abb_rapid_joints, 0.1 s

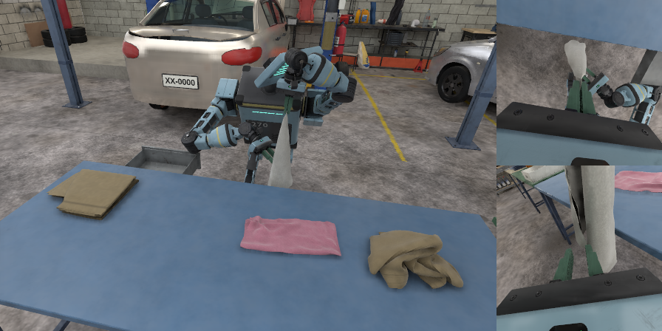R joints 93 26 -70 130 -149 60 41, 450 78 878, 47 76 -45, 85 -53 0, 24. L joints 159 22 -84 72 120 -113 54, 508 122 1149, -1 -7 -100, -9 -99 7, 2. Torso joints 290. Base. Camera 1710 193 1588, -84 -16 -51, -20 98 2
T_ROB_R: MoveAbsJ [92.6,25.8,-70.2,130.4,-148.9,60.3,41.1], vmax, fine, tool0;
T_ROB_R: g_MoveTo 23.9;
T_ROB_L: MoveAbsJ [158.8,22.4,-84.1,72.2,119.9,-113.1,54.2], vmax, fine, tool0;
T_ROB_L: g_MoveTo 1.9;
Set_torso [290.0];
Set_base [0.0,0.0,0.0];

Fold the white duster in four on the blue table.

T_ROB_L: MoveAbsJ [158.9,22.4,-84.1,72.2,119.9,-113.1,54.3], vmax, fine, tool0;
T_ROB_L: g_MoveTo 0.0;
